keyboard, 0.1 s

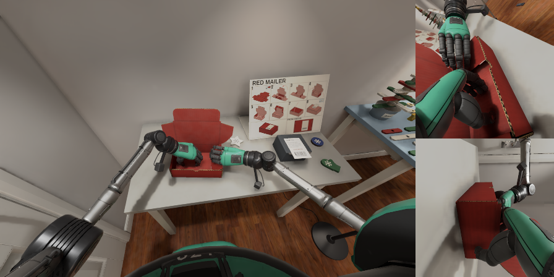R 53 564 399, -40 59 70, -91 -26 -31, 37, tips 16 23 124, 21 75 125, 4 73 124, -12 72 122, -27 74 109. L -77 589 368, 0 99 12, -100 1 -8, 46, tips 15 -16 124, 21 -77 125, 4 -78 126, -13 -78 122, -27 -81 110. Base. Head -8 46. Camera 607, 0 75 66, 100 -1 0

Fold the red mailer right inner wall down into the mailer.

R> d1 f2 w1 e1 l1 x19 thumb 0 2 0 index 0 -1 0 middle 0 -1 -1 ring 0 -1 0 little 0 -1 0 L> z5
